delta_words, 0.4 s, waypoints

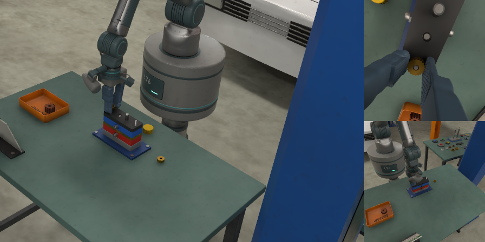R -128 1049 1577, 0 100 0, -58 0 -81, 24. Base. Camera 1170, 7 56 83, 99 -12 0

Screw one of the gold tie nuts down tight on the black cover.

R left 5 up 1 away 10 cw 55 close 24 B500500500
